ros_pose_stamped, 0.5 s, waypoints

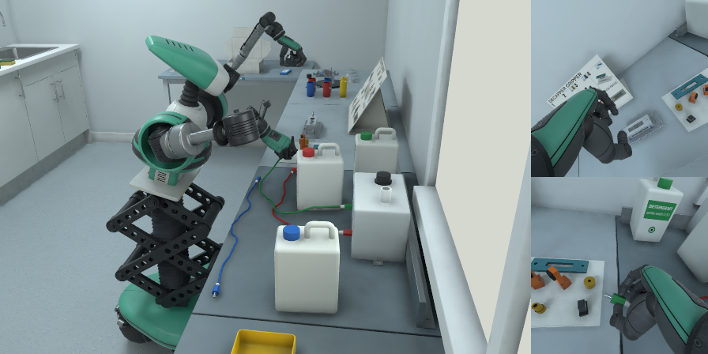R 436 81 893, 12 44 -89, 94 -34 -5, 4, tips 17 33 107, 19 58 108, 6 45 62, -10 43 56, -22 42 51. L 419 439 1149, 0 0 -100, -100 -1 0, 18, tips 17 -24 106, 17 -70 108, 6 -44 74, -10 -40 66, -21 -39 59. Base. Camera 667 -1652 1600, -16 90 -41, 99 17 -2
right_pose: {position: {x: 0.4359, y: 0.0808, z: 0.8932}, orientation: {x: -0.800, y: -0.551, z: -0.180, w: 0.153}}
right_gripper: {position: 0.0038}
right_thumb: {thumb_x: 0.0175, thumb_y: 0.0328, thumb_z: 0.1070}
right_index: {index_x: 0.0194, index_y: 0.0581, index_z: 0.1075}
right_middle: {middle_x: 0.0065, middle_y: 0.0450, middle_z: 0.0622}
right_ring: {ring_x: -0.0098, ring_y: 0.0426, ring_z: 0.0564}
right_little: {little_x: -0.0219, little_y: 0.0416, little_z: 0.0509}
left_pose: {position: {x: 0.4185, y: 0.4388, z: 1.1489}, orientation: {x: -0.709, y: 0.705, z: 0.000, w: 0.003}}
left_gripper: {position: 0.0181}
left_thumb: {thumb_x: 0.0171, thumb_y: -0.0238, thumb_z: 0.1062}
left_index: {index_x: 0.0168, index_y: -0.0703, index_z: 0.1076}
left_middle: {middle_x: 0.0064, middle_y: -0.0435, middle_z: 0.0743}
left_ring: {ring_x: -0.0101, ring_y: -0.0399, ring_z: 0.0661}
left_little: {little_x: -0.0212, little_y: -0.0395, little_z: 0.0590}
base: {forward: 0.0000, left: 0.0000, turn_left: 0.000}

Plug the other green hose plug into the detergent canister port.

right_pose: {position: {x: 0.4472, y: 0.0715, z: 0.9104}, orientation: {x: -0.841, y: -0.488, z: -0.177, w: 0.151}}
right_gripper: {position: 0.0000}
right_thumb: {thumb_x: 0.0186, thumb_y: 0.0447, thumb_z: 0.0999}
right_index: {index_x: 0.0207, index_y: 0.0468, index_z: 0.1020}
right_middle: {middle_x: 0.0065, middle_y: 0.0450, middle_z: 0.0621}
right_ring: {ring_x: -0.0099, ring_y: 0.0420, ring_z: 0.0566}
right_little: {little_x: -0.0216, little_y: 0.0416, little_z: 0.0508}
left_pose: {position: {x: 0.4186, y: 0.4387, z: 1.1488}, orientation: {x: -0.709, y: 0.705, z: 0.000, w: 0.003}}
left_gripper: {position: 0.0184}
left_thumb: {thumb_x: 0.0170, thumb_y: -0.0238, thumb_z: 0.1062}
left_index: {index_x: 0.0168, index_y: -0.0701, index_z: 0.1076}
left_middle: {middle_x: 0.0064, middle_y: -0.0438, middle_z: 0.0747}
left_ring: {ring_x: -0.0103, ring_y: -0.0404, ring_z: 0.0663}
left_little: {little_x: -0.0209, little_y: -0.0395, little_z: 0.0591}
base: {forward: 0.0002, left: -0.0001, turn_left: -0.001}
